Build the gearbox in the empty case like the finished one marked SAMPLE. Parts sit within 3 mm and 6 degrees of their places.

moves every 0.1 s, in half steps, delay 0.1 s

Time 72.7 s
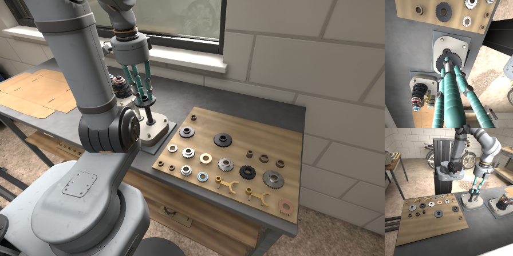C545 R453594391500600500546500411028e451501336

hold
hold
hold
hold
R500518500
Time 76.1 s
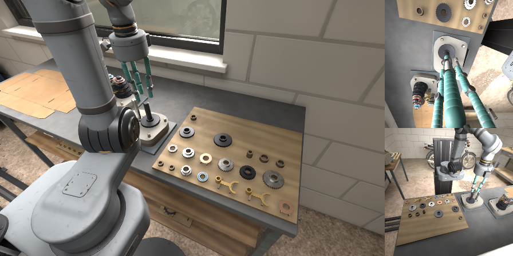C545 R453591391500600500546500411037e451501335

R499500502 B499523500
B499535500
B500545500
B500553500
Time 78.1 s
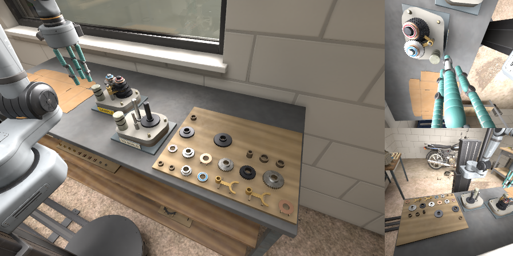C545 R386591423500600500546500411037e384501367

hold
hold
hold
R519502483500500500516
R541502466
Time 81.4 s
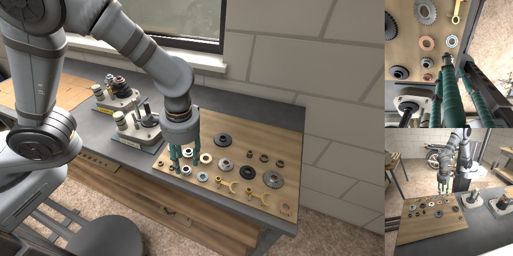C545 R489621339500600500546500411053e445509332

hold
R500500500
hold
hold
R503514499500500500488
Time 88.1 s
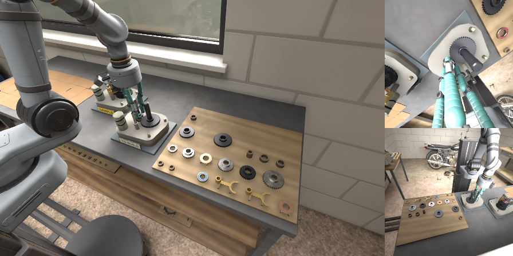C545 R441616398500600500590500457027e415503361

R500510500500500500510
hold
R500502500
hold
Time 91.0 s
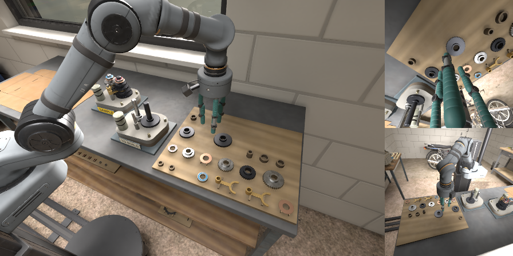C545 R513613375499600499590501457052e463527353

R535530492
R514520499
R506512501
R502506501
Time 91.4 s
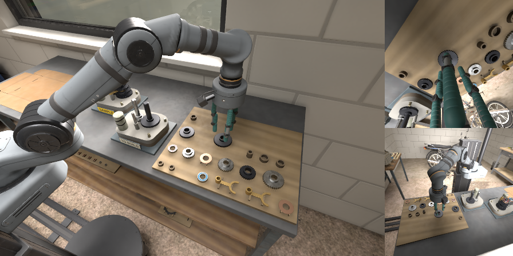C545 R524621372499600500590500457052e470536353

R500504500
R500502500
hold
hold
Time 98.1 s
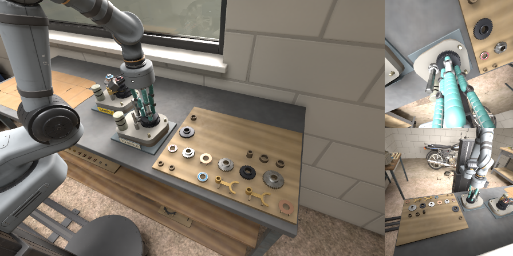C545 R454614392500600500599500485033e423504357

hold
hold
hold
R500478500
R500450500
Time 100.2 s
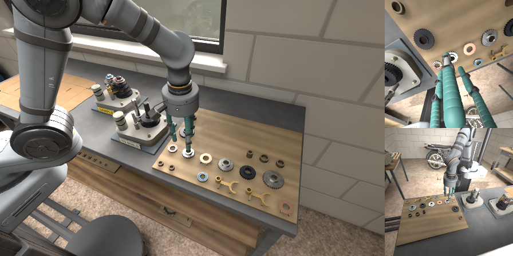C545 R490617359499600500599501486053e445510341

R507520495
R503512499
R500506500
hold
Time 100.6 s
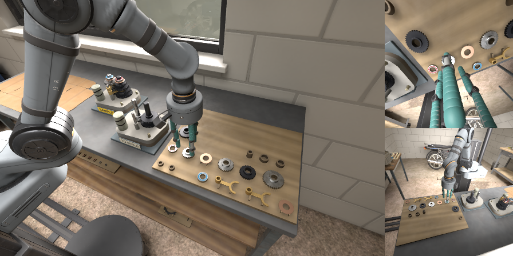C545 R492621358500600500599500485053e448512341

hold
R500500500
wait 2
R499514502500500500488
R499526502
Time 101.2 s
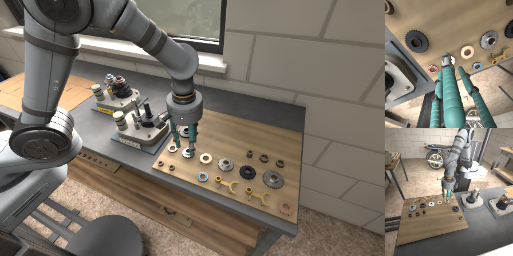C545 R492622357500600500599500486053e448512341

R499528502
R500522500
R500514500
R500508500
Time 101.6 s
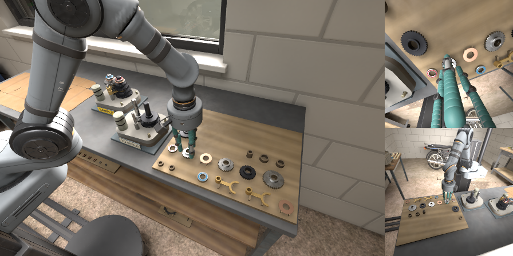C545 R492628358500600500599500486041e451514342

R500504500
hold
hold
R500500500500500500477
hold
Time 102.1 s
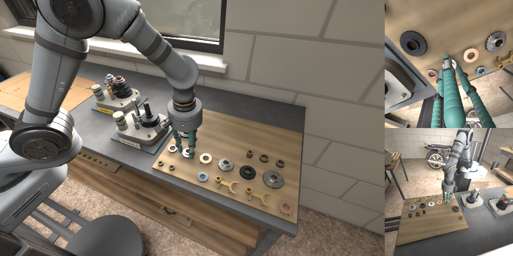C545 R492628358500600500599500486041e452514342

hold
hold
hold
hold
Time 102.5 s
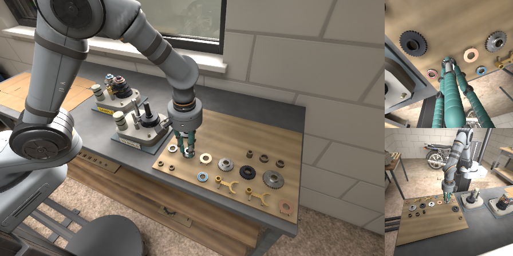C545 R492628358500600500599500486028e452514342

hold
hold
hold
hold
R496474502
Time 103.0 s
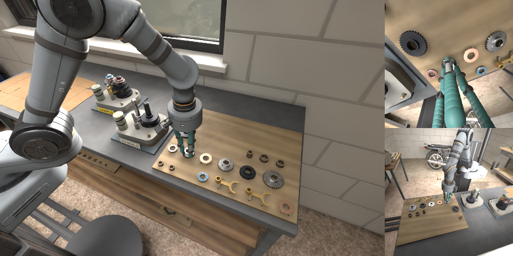C545 R492628358500600500599500486027e452514342

R490448508
R470432524500504500500
R449428540499508502500
R437430551499508502500
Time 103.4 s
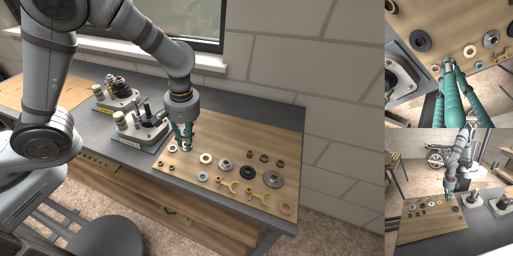C545 R489619360501600501599500484027e445510342

R433432556499508502500
R434434554499508502500
R433434556499508502500
R430438556499508502500
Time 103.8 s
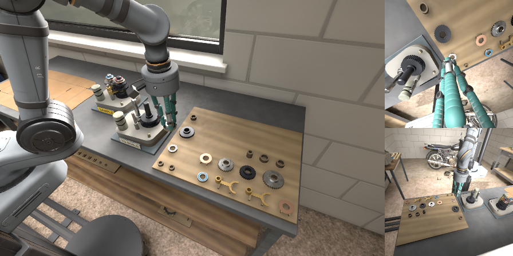C545 R475604371501600500598499478027e429504344

R429442558499508502500
R424454562500510500500
R420468565500510500500
R420482565499508502500
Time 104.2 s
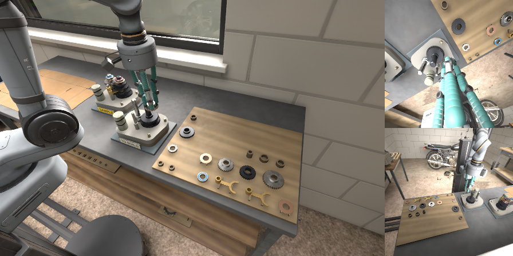C545 R459592383501600500596499472027e416501346

R427492561501506503500
R445502546502506501500
R465508528
R483512513
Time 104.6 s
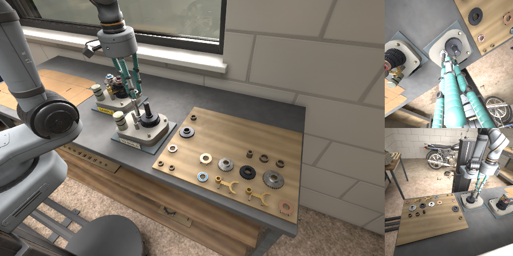C545 R443590396501600500594499467027e409501350

R495512504
R500508500
Re509500496
hold
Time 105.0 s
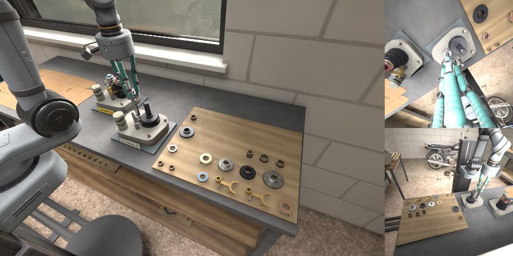C545 R441592398500600500594500467027e409501351

R500500500
hold
hold
hold
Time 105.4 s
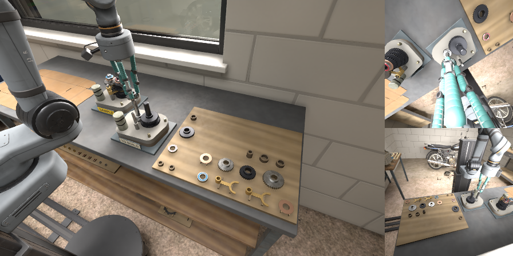C545 R441592398500600500594500466027e410501351

hold
R498508499
R497518498
R498518499
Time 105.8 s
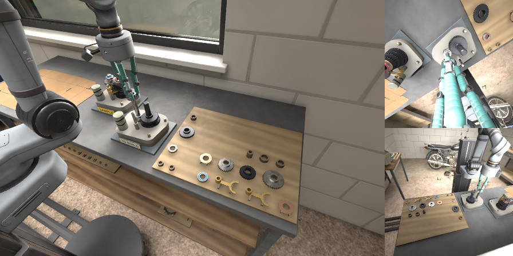C545 R441593398500600500594500466027e410501351

R500514500
R500508500
hold
hold
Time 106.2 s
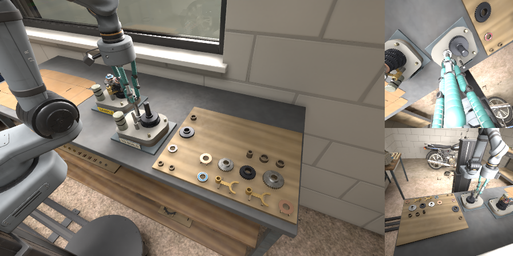C545 R441596397500600500594500466027e410501352

R500522500
R500546500
R500562500
R500562500
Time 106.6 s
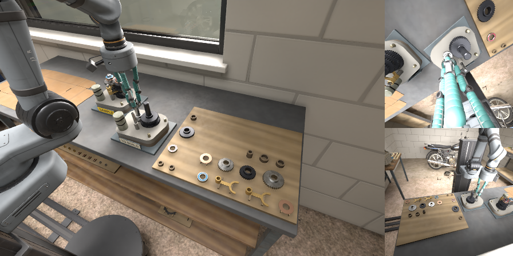C545 R441603398500600500594500466027e411501354

R498548499
R498532499
R500518500
R500512500499500502510
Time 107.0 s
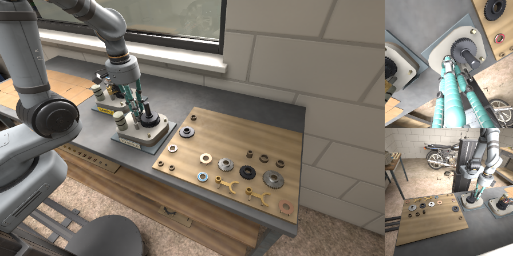C545 R441613397500600500594500466027e414502359

R500506500499500502509
hold
hold
hold
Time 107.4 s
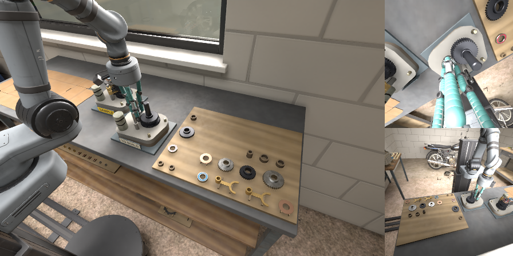C545 R441614398500600500594500467028e415503360

hold
hold
hold
R502476501
R502446501
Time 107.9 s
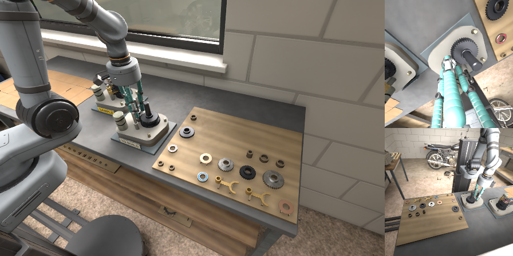C545 R441614398500600500594500467036e415503360

R500418500
R501408498500502500511
R506426494500506500500
R511454490500510500500
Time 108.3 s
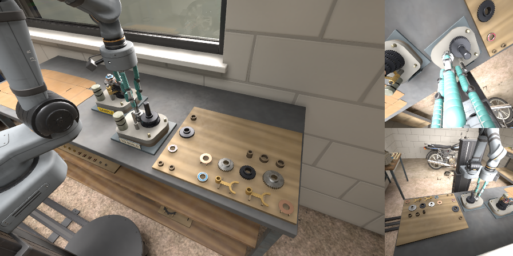C545 R441598398500600501594500466036e411501353

R513476489497514501500
R512490488497520501500
R512498488500524500500
R515500486500528500500
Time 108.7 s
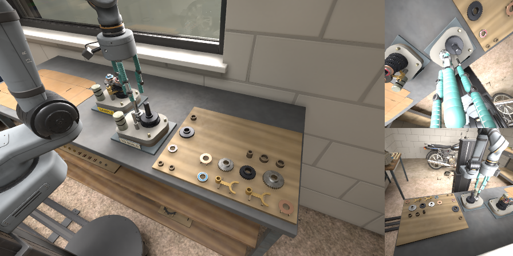C545 R443591395500600500590500456047e410501350

R520500482500532500500
R524502479500536500500
R523502476500538500500
R523504476498536499500
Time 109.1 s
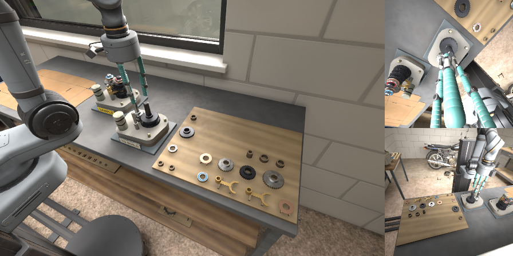C545 R447591392500600500577501436048e410501349

R525504477498536499500
R525504477500536500500
R525502477500536500500
R523504476498536499500
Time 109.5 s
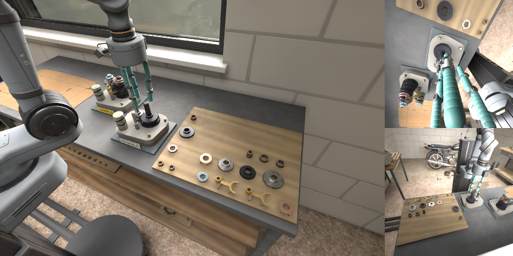C545 R453592387499600500556501417048e412501348

R523504476498538499500
R525504477500538500500
R525506477501536498500
R523506476499536497500
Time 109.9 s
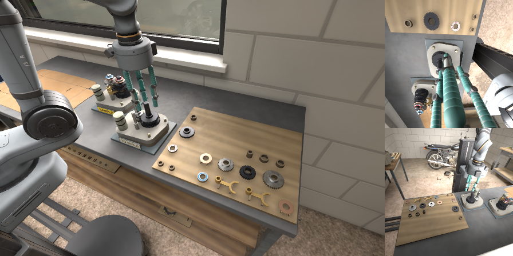C545 R458593382499600500531500405047e414501348

R522506478498536499500
R524508479500536500500
R525510477500536500500
R523508476498538499500
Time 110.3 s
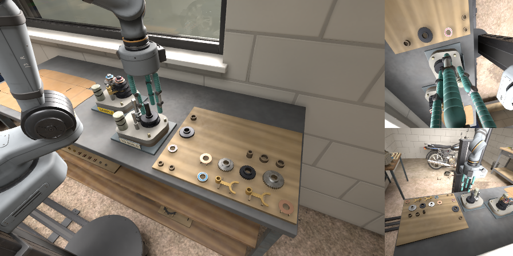C545 R463595377500600500504500400047e416501348

R523508476498538499500
R524510479500536500500
R525510477500536500500
R523510476498536499500
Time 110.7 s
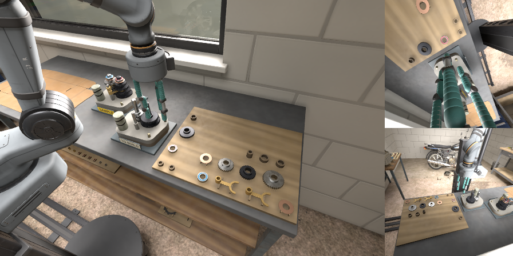C545 R468597372499600500475500403047e420502348

R522510478499536497500
R523510481501536498500
R522510478500536500500
R525510477498538499500
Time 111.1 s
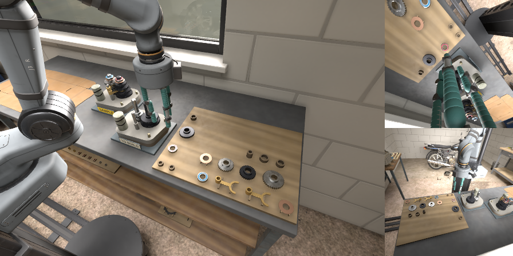C545 R474599367500600500450500414047e423503348

R525510477498536499500
R522510478500536500500
R523510476500536500500
R525510477498536499500
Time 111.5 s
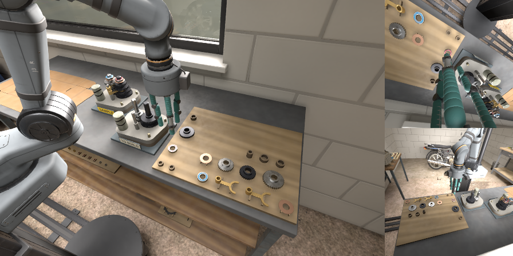C545 R479601362499600500428500431048e428504347

R524510479498536499500
R521510480501536498500
R522508478501538498500
R523510476498538499500
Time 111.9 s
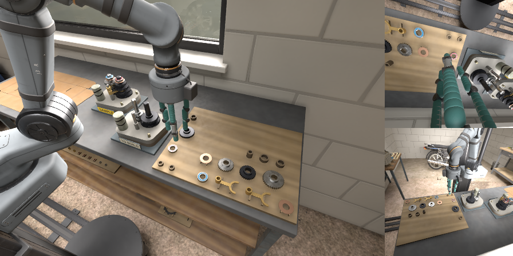C545 R484603357500600500411500454047e432505346

R525510477498536499500
R524510479500536500500
R522510478500536500500
R523510476498536499500
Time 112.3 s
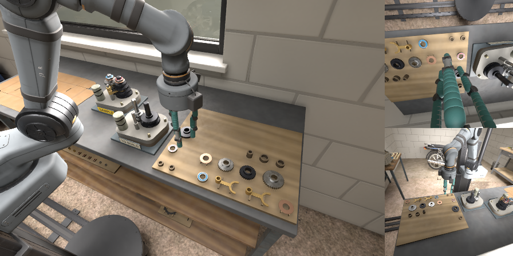C545 R489605353500600500402500480047e437507345

R525510477498536499500
R524510479500538500500
R525510477500538500500
R523510476499536497500
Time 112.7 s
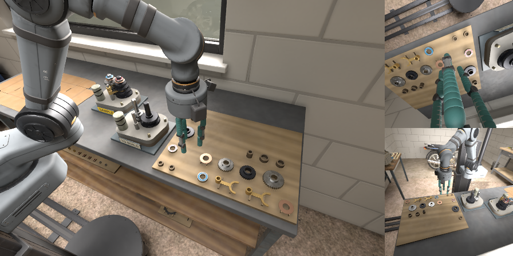C545 R494608348499600500400499508047e442509343

R522510478499536497500
R524510479498536499500
R525510477500536500500
R525510477500536500500
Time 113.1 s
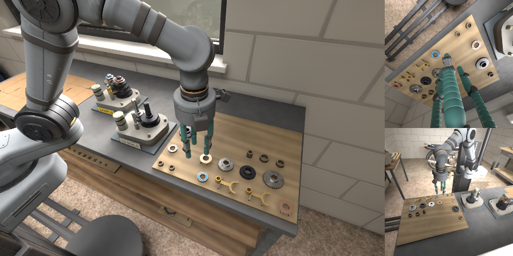C545 R499610343500600500407500536047e447512342

R522510478498538499500
R522510478498538499500
R524510479500536500500
R523510476500536500500
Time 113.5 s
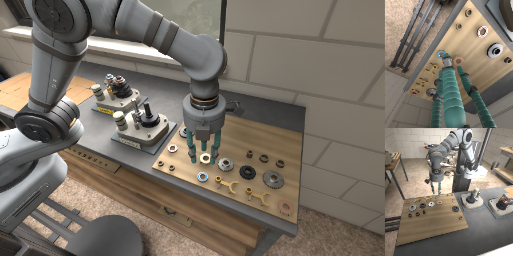C545 R505612338500600500420500561047e451515339

R523510476498536499500
R524510479499536497500
R523510481501536498500
R522510478500534500500
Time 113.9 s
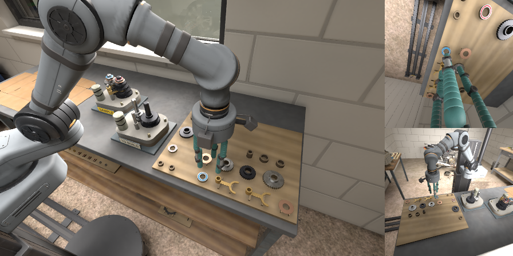C545 R510614333500600500440500580047e456519337

R518510481498530499500
R514510488498524499500
R511510493500518500500
R507514492500512500500
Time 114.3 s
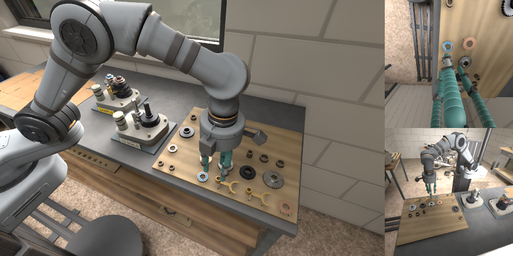C545 R514616329500600500460500592048e460522335

R506514494
R503512499
R502508501
R500506500
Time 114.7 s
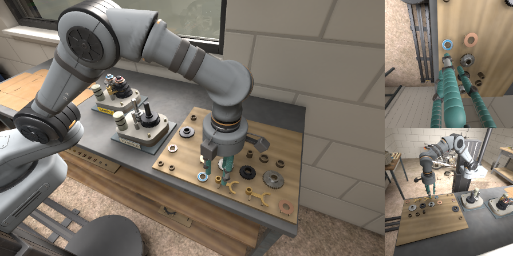C545 R515619328500600500465500594048e461524334

hold
hold
hold
R498514499500500500482
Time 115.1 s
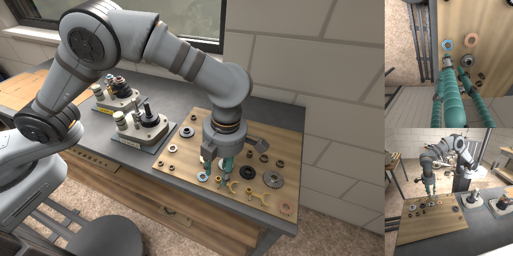C545 R515620328500600500465500594048e461524334

R499530497
R499534497
R500528500
R499518502
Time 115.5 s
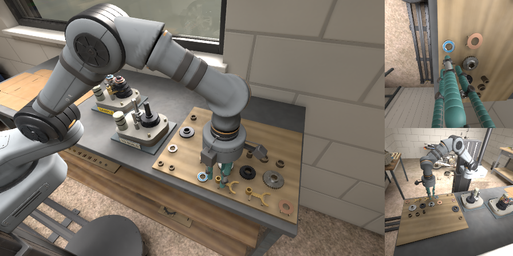C545 R515626328499600500465500594031e463526334

R500510500
hold
R500502500
R500500500500500500479
